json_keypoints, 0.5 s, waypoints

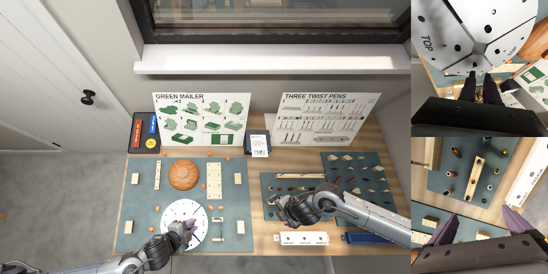R 219 -299 990, 0 0 -100, -86 -51 0, 94. L 167 51 969, 35 -48 -81, 93 14 33, 20. Base. Head 0 69. Camera 216 0 1813, 36 0 -93, 0 -100 0
{"right": {"points": [219.1, -299.3, 1109.5, 268.0, -269.9, 989.6, 170.1, -328.3, 989.5]}, "left": {"points": [124.9, 108.5, 1065.3, 185.8, 54.2, 975.1, 148.7, 48.7, 962.1]}, "base": [0.0, 0.0, 0.000], "head": [0.001, 1.200]}

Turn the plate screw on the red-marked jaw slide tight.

{"right": {"points": [219.0, -299.3, 1109.9, 267.9, -269.9, 989.9, 170.0, -328.4, 989.9]}, "left": {"points": [136.7, 91.7, 1074.9, 179.5, 66.1, 964.0, 155.0, 35.3, 968.7]}, "base": [0.1, 0.0, 0.000]}
